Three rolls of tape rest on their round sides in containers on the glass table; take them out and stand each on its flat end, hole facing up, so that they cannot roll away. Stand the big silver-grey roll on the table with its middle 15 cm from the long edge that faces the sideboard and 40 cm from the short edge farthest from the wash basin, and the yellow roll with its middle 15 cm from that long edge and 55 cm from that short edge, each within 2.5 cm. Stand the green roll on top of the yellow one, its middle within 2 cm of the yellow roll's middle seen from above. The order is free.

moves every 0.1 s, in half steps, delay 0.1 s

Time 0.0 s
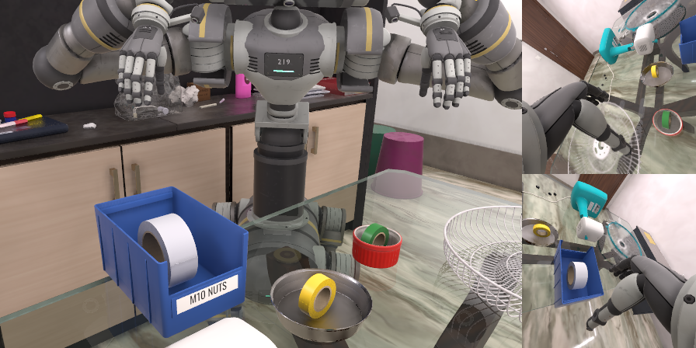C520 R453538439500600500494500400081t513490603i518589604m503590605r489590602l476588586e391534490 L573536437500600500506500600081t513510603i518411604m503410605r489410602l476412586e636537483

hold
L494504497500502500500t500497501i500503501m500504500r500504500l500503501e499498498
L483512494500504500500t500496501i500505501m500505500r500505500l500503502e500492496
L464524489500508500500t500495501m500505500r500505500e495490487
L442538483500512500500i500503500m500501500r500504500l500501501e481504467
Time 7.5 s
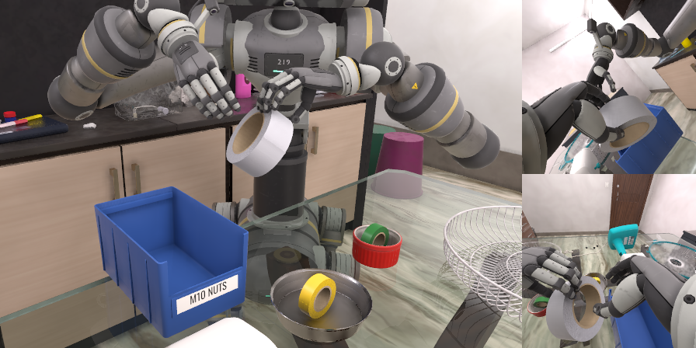C520 R491538421561578512517502401048t513509604i518570605m503570605r490570602l477572592e405549475 L510544433438577485574563521043t513489604i517433605m503433605r489433602l477437592e614566471

R536502482501494478500 L543498519492510518500t500476495
R521502488500498488500 L526498513495506512500
R509500495499500494500 L512500505t500474494i500513498
L503500501
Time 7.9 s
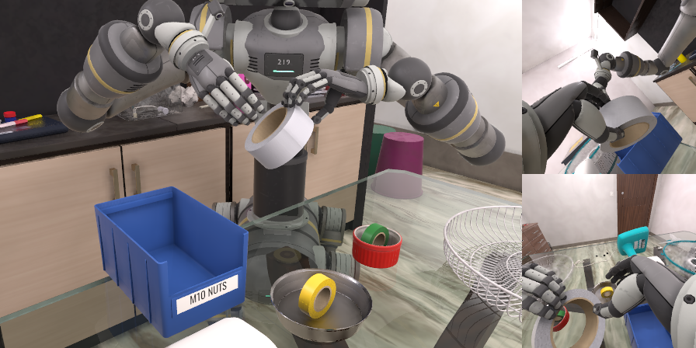C520 R497538418569571514520500402049t513509604i518570605m503570605r490570602l477572592e409553473 L517543436431571485569571514043t513489604i518434605m504433605r489433602l477437592e620568480

R500500500500500500500 Lt501473494
Lt501472493i500514498m500508499
Lt501471493
hold
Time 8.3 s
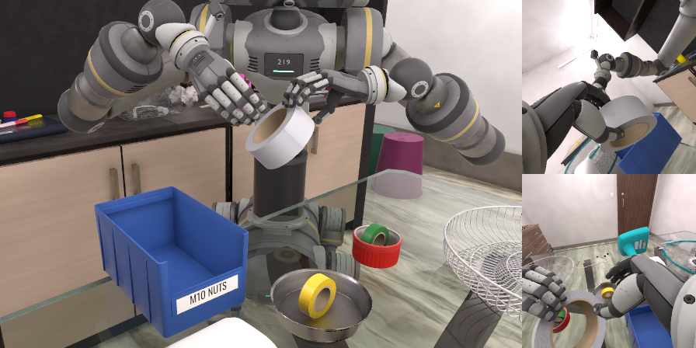C520 R497538418569571514520500402049t513509604i518570605m503570605r490570602l477572592e409553473 L517544436431571486569571514043t513489604i518434605m504433606r489433602l477437592e620568480

R501502502
R505506501 Lt501473494
R515516503
R524526505 Lt501474494i499513498m500507498r501504500
R532532507t500504500i500497500m500496500r500496500l500496500
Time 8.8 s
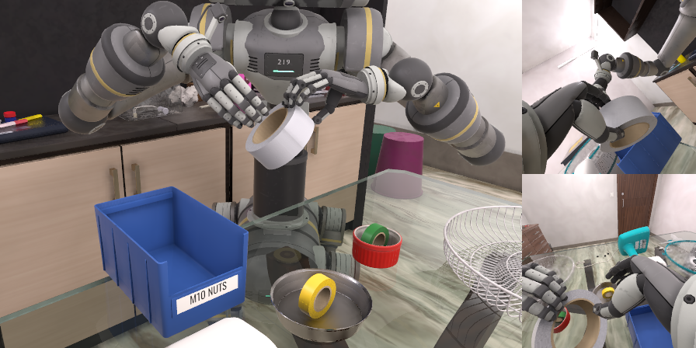C520 R500540418569571514520500402049t513509604i518570605m503570605r490570602l477572592e410555473 L517544436431571486569571514043t513489604i518434605m503433606r489433602l477437592e620568480

R536536507t500505500i500495500m500495500r500495500l500495500
R536538507t500505500m500495500r500495500l500495500
R533536506t500504500i500495500m500495500r500495500l500495500
R526528506t500504500i500495500m500495500r500495500l500495500
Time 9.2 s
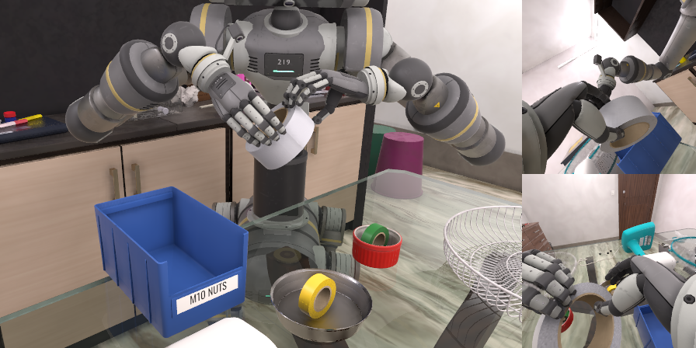C520 R507548420569571514520500402039t513514604i518565606m503565605r490565602l477567592e414560472 L517544435431571486569571514043t513489604i517434605m503433605r490433602l477437592e620568480

R518518503t500504500i500495500m500495500r500495500l500495500
R511510503t500504500i500494500m500495500r500495500l500495500
Rt500504500i500494500m500495500r500495500l500495500
Rt500504500i500494500m500495500r500495500l500495500
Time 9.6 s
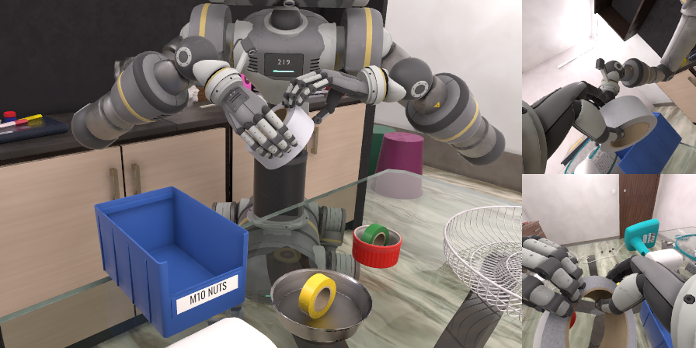C520 R511552420569571514520500402029t513518604i518559606m504559605r490559602l477560592e416561472 L517544435431571486569571514043t513489604i517434605m503433605r490433602l477437592e620568480

Rt500504500i500494500m500495500r500495500l500495500
Rt500504500i500494500m500495500r500495500l500495500
Rt500504500i500494500m500495500r500495500l500495500
Rt500505500i500494500m500495500r500495500l500495500
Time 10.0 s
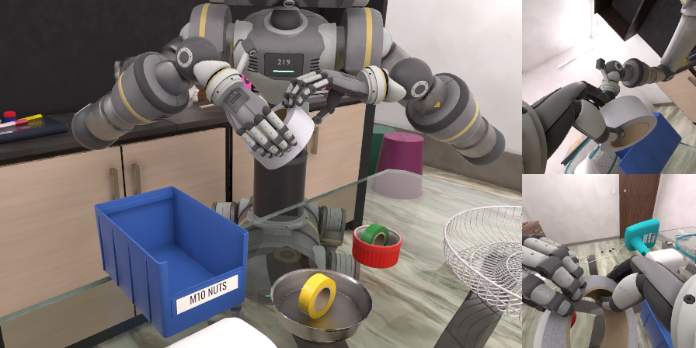C520 R511552420569571514520500402018t513522605i518552606m504553605r490553602l477554592e416561472 L517544435431571486569571514043t513489604i517434605m503433605r490433602l477437592e620568480

Rt499500500i500499500m500495500r500495500l500495500
Ri500499499m500494500r500494500l500495500
Rt500509498i500493498m500498499r500494500l500494500
Rt502523492i499486495m500496497r500497499
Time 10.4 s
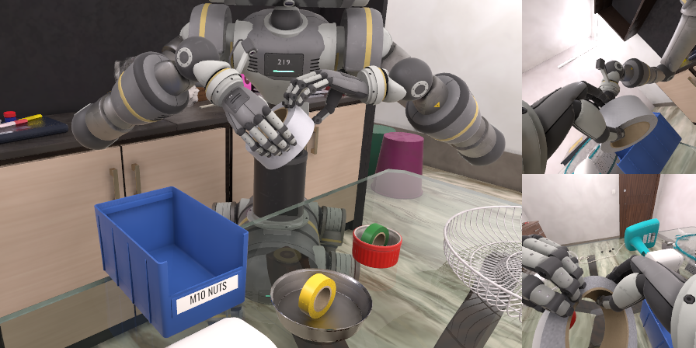C520 R510552420569571514520500402016t513521605i518550606m503548606r489547603l476548592e416561472 L517544436431571486569571514043t513489605i517434605m503433605r490434602l477437592e620568480

Rt504535485i499482493m500494496r501495498 L500500500t500486498i500507499m500504499r500502500
Rt504536483i499481492m500492496r501494497 Lt499500500i500501500m500501500r500500499
Ri498480491 Lt500501500i500499500m500499500r500499500l500499500
hold
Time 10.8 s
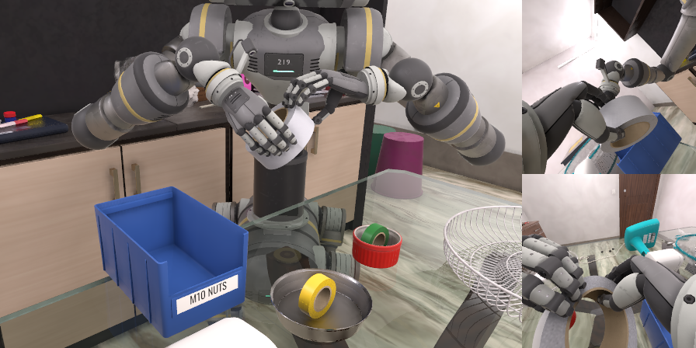C520 R511552420569571514520500402012t513525604i516549606m503548605r489547603l476544592e416561472 L517544435431571486569571514045t513491605i517433605m503433605r490433602l477437592e620568480

Lt501499500i500498500m500498500r500498500l500498500
Lt501500500m500498500r500498500l500498500
Lt500504500i500495500m500495500r500495500l500495500
Lt499506500i500494500m500494500r500494500l500491500
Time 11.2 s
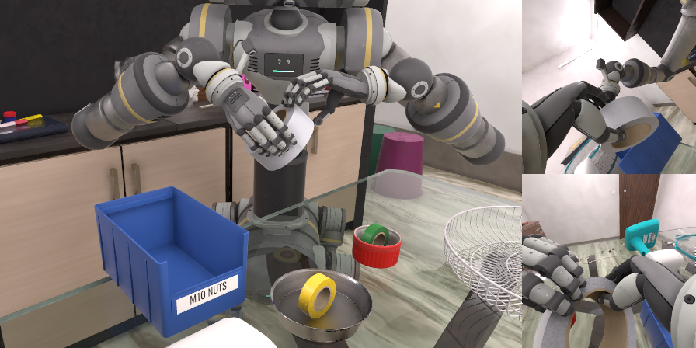C520 R511552420569571514520500402012t513524605i519549606m502548605r489547603l476544592e416562472 L517544436431571486569571514048t514492605i517431605m503431605r490431602l477435592e620568480

Li500496500m500496500
Lt499501500
L505496501t500502500i500497500m500497500r500497500l500497499e508490502
L514488504t500503500i500495500m500495500r500495500l500495498
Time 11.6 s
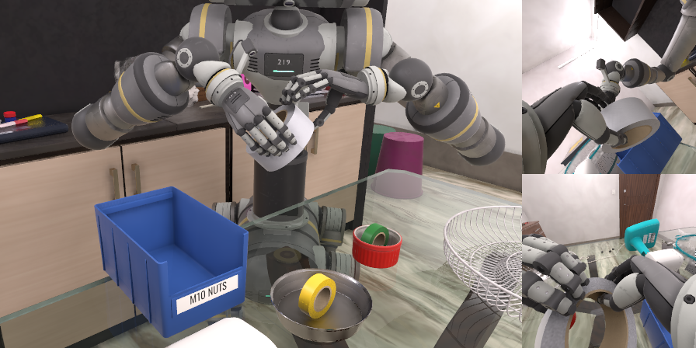C520 R511552420569571514520500402012t512524605i519548606m503548605r489547603l476544592e416562472 L517543436431571486569571514058t513497605i517427606m503426605r490426602l477426592e621567480

R506504506499498503500 L525476507
R518512515498494508500 L537462509
R536524530496490514500 L539460508
R553536544493486520500 L531468505
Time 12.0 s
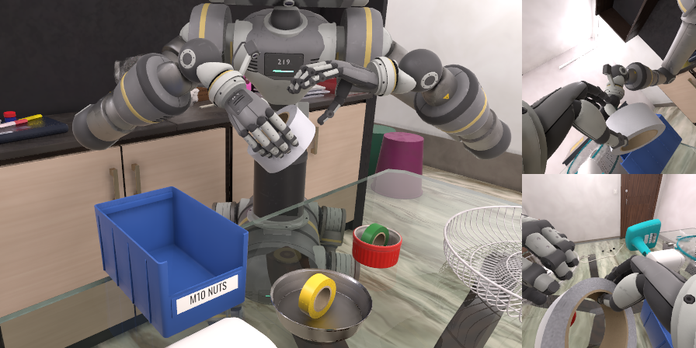C520 R513554423566574514523499403012t512524605i519548606m503548605r489547603l476544592e418562470 L523537437431571485569571514066t513500605i517422606m503422605r490421602l477421590e625562482

R563546554492482526500 L518482503
R568550558491480528500
R571550560491480528500
R571550560489482529500
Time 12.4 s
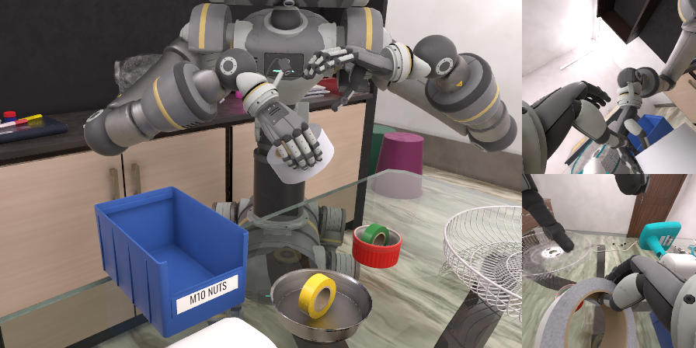C520 R526565435549586517536498407012t512524605i519548606m503548605r489547603l476544592e429564464 L526534438431571485569571514066t513500605i517422606m503422605r490421602l477421590e627561483

R571552560489480529500
R571552560491480528500
R571552560492480530500
R571552560492480530500
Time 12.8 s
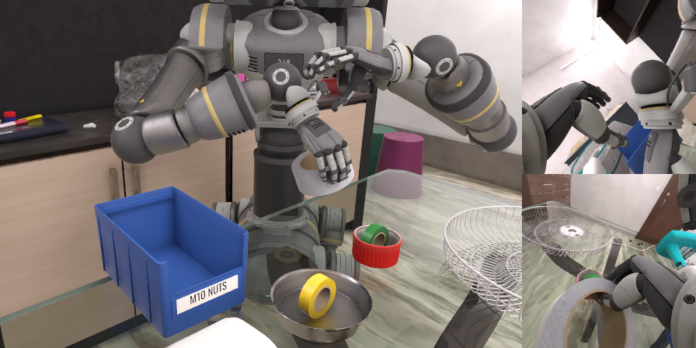C520 R541577448526595515550500413012t513524605i519548606m503548605r489547603l476544592e446565457 L526534438431571486569571514066t513500605i517422606m503422605r490421602l477421590e627561483

R571554560491482528500
R570558561488482528500e603506494
R565564557490482527500e594512504
R555572547494484522500
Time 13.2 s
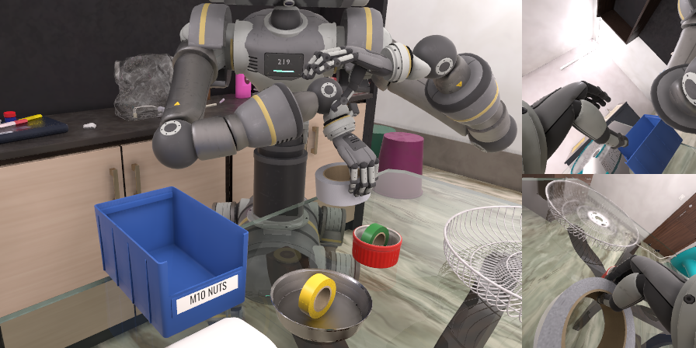C520 R556590461503600508561505421012t513524605i519548606m503548605r489547603l476544592e468566456 L526534438431571485569571514066t513500605i517422606m503422605r490421602l477421590e627561483

R537566532497490515500
R520544519498494508500
R509522508
hold
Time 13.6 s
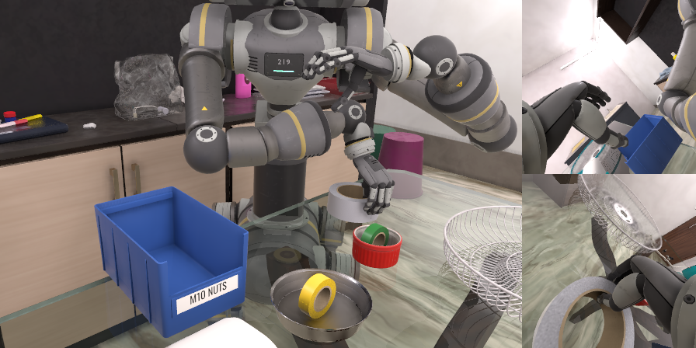C520 R563602467493600505566509425012t514524605i519548606m503548605r489546602l476544592e475568458 L526534438431571486569571514066t513500605i517422606m503422605r490421602l477421590e627561483

hold
hold
hold
Rt504535483m501493497r501494497
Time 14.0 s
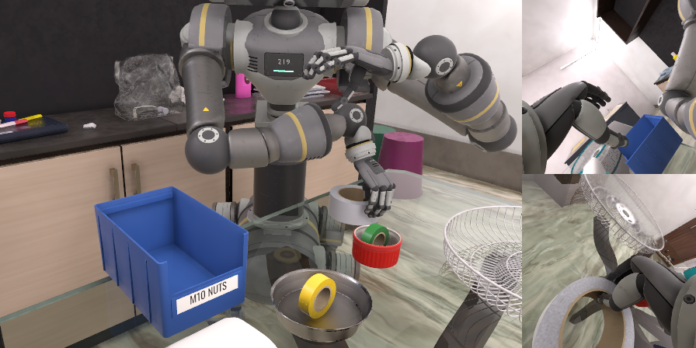C520 R563603467493600505566509425012t514524605i519548606m503548605r489546602l476544592e475568458 L526534438431571485569571514066t513500605i517422606m503422605r490421602l477421590e627561483

hold
hold
R498500501
R498504501
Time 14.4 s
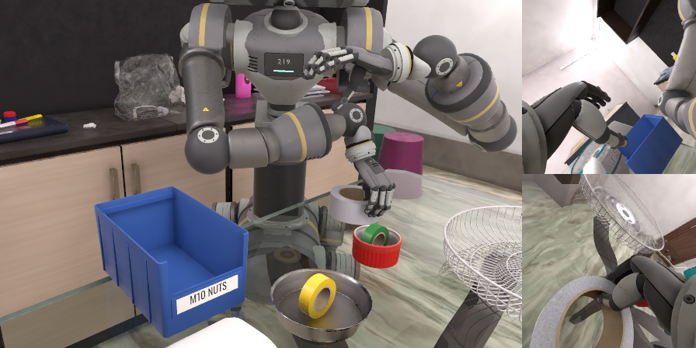C520 R563603467493600505566509425012t515524605i519548606m503547605r490545602l476544592e475568458 L526534438431571486569571514066t513500605i517422606m503422605r490421602l477421590e627561483

R500508500
R500510500
R500510500
R500510500
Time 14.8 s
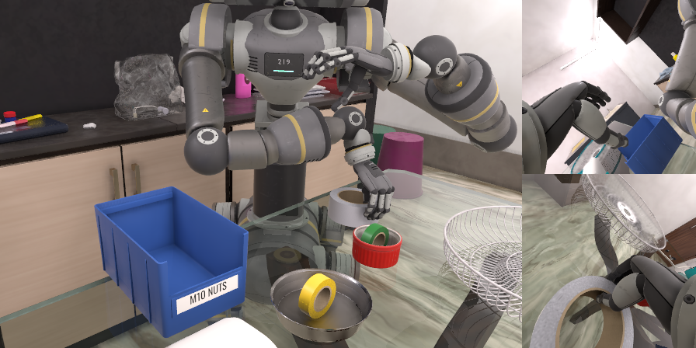C520 R563605467493600505566509425012t515524605i519548606m503547605r490545602l476544592e475569458 L526534438431571486569571514066t513500605i517422606m503422605r490421602l477421590e627561483

R500510500t502535482m501494497r501496498
R499514498
R500500500500500500500
R500500500501500502500t502535483m500496498
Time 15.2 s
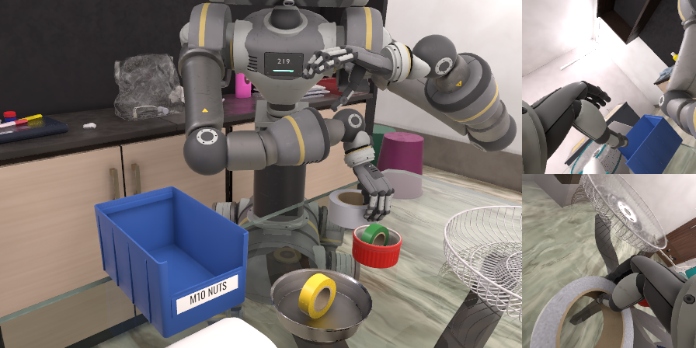C520 R563605467494600505566508425012t514523605i519548606m504547605r490545602l476544592e474569458 L526534438431571486569571514066t513500605i517422606m503422605r490421602l477421590e627561483

hold
hold
hold
hold
R499500498t501534484r500496498 Lt500501500i500499500m500499500r500499500
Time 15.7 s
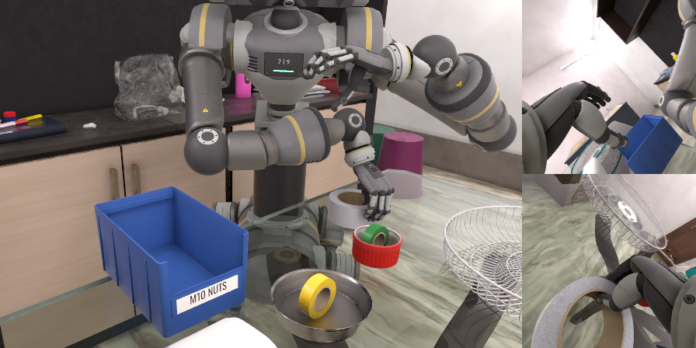C520 R563605467493600505566508425012t514523605i519548606m504547605r490545602l476544592e475569458 L526534438431571486569571514066t513500605i517422606m503422605r490421602l477421590e627561483

Rt500517495i498491497m500498499r500498499 L503502494504498500500t500504500i500495500m500495500r500496500l500497499
Rt501500500i500499500m500499500r501500500 L506504483508496498500t500507500i500492500m500492500r500492500l500495498
Rt501499500i500501500m500501500r501500500l500501500 L513508467516494496500t500507499i500495500m500492500l500494498
Rr500501500 L518512455525492495500i500496499r500495500l499495497
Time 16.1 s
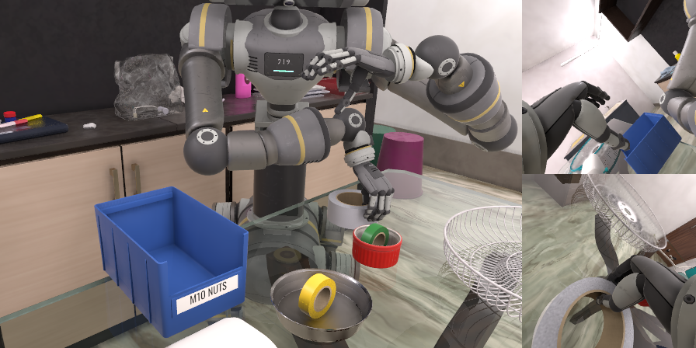C520 R563605467493600505566509425015t514521605i518549606m503548605r491546602l476544592e474569458 L528535434432573488570568521080t513507604i517414605m503414606r490414602l477416588e627560482

Rt500501500i500501500m500502500l500502500 L522516446529488495500
Rt500500499i500502500m500502500r500502500l500503500 L524516440531486494500
R500488500t500497499i500506499m500505500r500506500l500505500 L524516438533486493500t500501500
R500474500t499495499i500510499m500509500r500508500l500509500 L526516437533488493500
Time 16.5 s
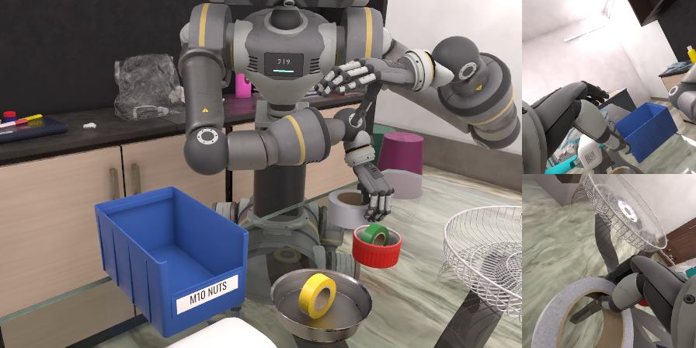C520 R563604467493600506566509425019t514520604i519551606m503551605r491549602l476548592e475569458 L533539422436577500570558543081t513509604i517413605m503412606r490412602l477416588e625558478

R500452500t498494500i500511500m500511501r499512500l500513500 L526518437533488493500
R499434498i499509500m500510500l500515500 L524518438533486493500
R494430490498500501500t499498500m500506500r499509500e507446473 L524518438533486493500
R490440478m500503500l501506500e495424464 L524518438533486493500
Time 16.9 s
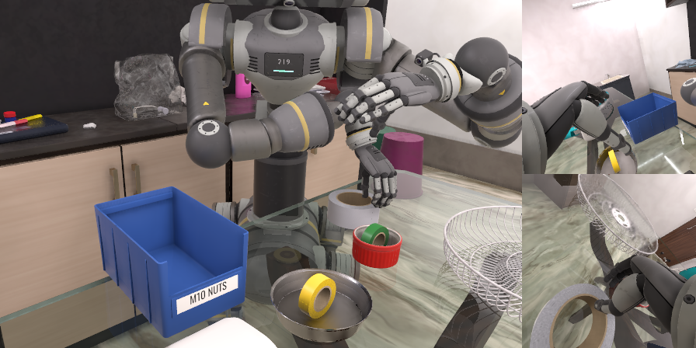C520 R562592466493600505566508425036t513514604i518563605m503562605r490561602l476563592e476561454 L539543408439578514567541562081t513509604i517413605m503412606r490412602l477416588e622555471

R478460453497498502500e471426466 L526518437533486493500
R465476428495498503500i500501500m500502500r500502500l500502500 L526518437531486494500
R457486412495498503500t500498500i500503500m500503500r500504500l500503500 L524518438531488494500
R454490404495498503500m500503500r500503500l500503500 L524518438533488493500
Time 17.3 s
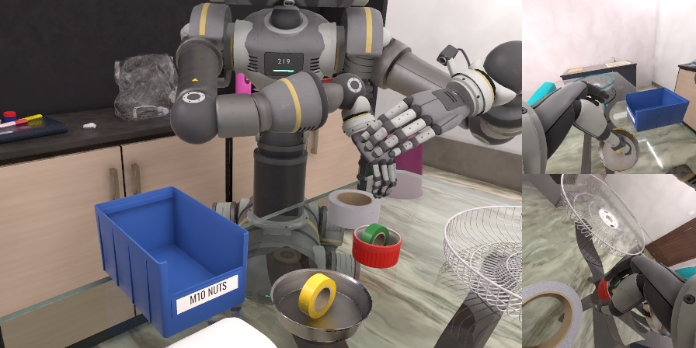C520 R556585452491600502567507426038t513514604i518564605m503565605r489565602l477567592e467549448 L544547395441576528562521576081t513509604i517413605m503412606r490412602l477416588e616551464

R452492401493498504500 L522518441531488494500
R451492402493498504500 L520516450527488494500
R451492402492498502500 L516510463519492496500
R452490401492498502500e455486503 L510506478510494497500
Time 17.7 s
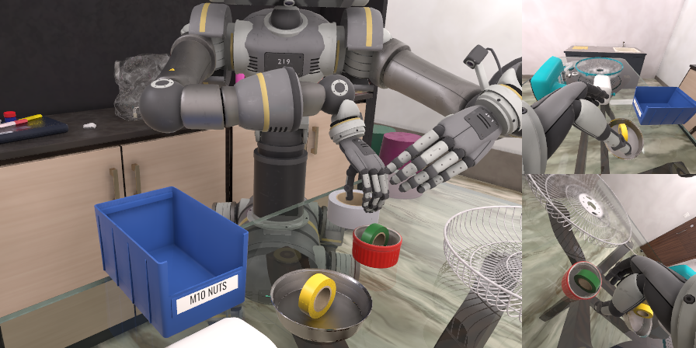C520 R545583430489599496568505427041t513513604i518566605m503566605r489567602l477568592e454544447 L549550384441571538556502583081t513509604i517413605m503412606r490412602l477416588e609547457

R452492401493498504500
R453492402493498504500 L501500497502500499500
R452490401492498502500
R452492403492498502500
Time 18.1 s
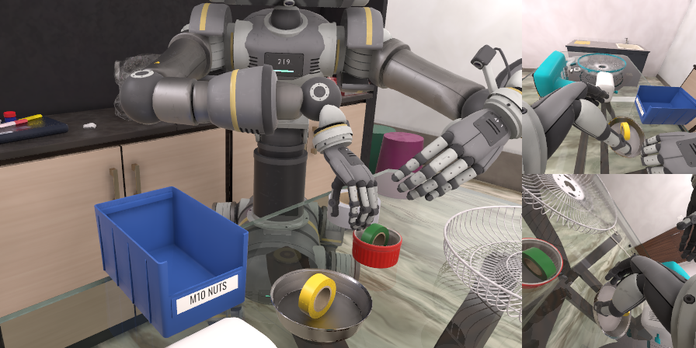C520 R535581408486599491569503427041t513513604i518566605m503566605r489567602l477568592e447540448 L549550383441571539555500583081t513509604i517413605m503412606r490412602l477416588e608546455

R455494409493498504500
R459492417493498504500
R470494439
R482498464496500500500
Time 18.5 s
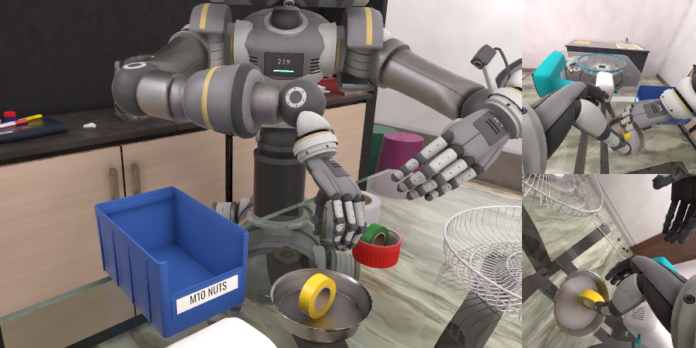C520 R526580390484598487570501428041t513513604i518566605m503566605r489567602l477568592e446538448 L549550383441571539555500583081t513509604i517413605m503412606r490412602l477416588e608546456

R493498483
hold
R500500500
hold
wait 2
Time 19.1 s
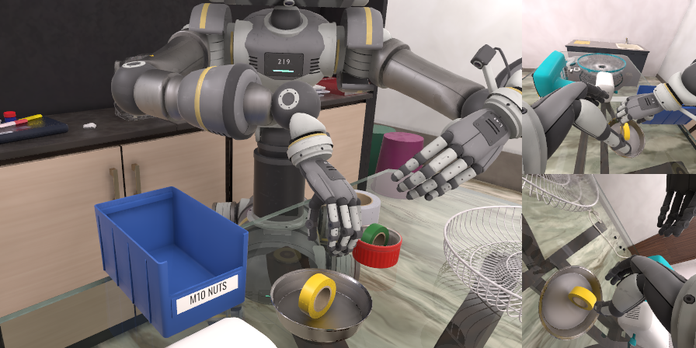C520 R525580388484598485570500428041t513513604i518566605m503566605r489567602l477568592e445537448 L549550383441571539555500583081t513509604i517413605m503412606r490412602l477416588e608546456

R501502502
hold
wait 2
R499508498
R498518497
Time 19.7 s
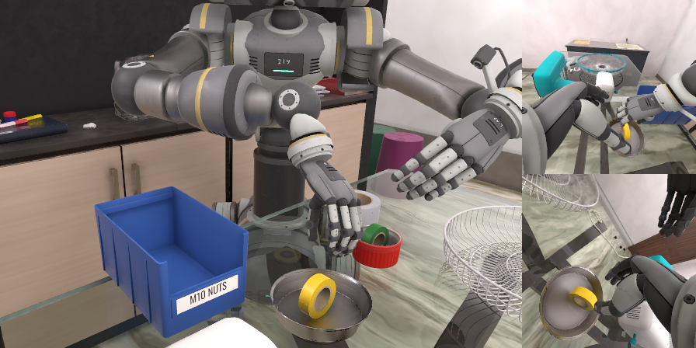C520 R525580388484598485570500428041t513513604i518566605m503566605r489567602l477568592e445538448 L549550383441571539555500583081t513509604i517413605m503412606r490412602l477416588e608546456

R495534496
R493546495500502500500t500502500i500498500m500498500r500498500l500499500
R491552492t500505500i500495500m500495500r500495500l500496500
R493548492500502500500t500506500i500494500m500494500r500494500l500494500
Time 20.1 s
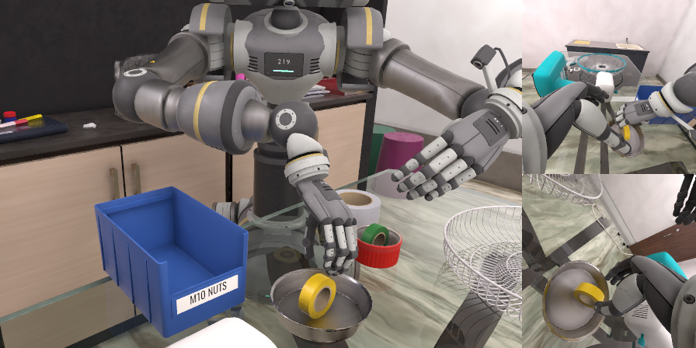C520 R524590387484598485569500428038t513514604i518565605m503564605r489565602l477567592e446542449 L549550383441571539555500583081t513509604i517413605m503412606r490412602l477416588e608546456

R494536494t500508500i500492500m500492500r500492500l500492500
R496524498t500510500i500491500m500491500r500490500l500491500
Rt500501500i500499500m500499500r500495500l500494500
Rt500507498i500496499m500498499r500495500l500494500
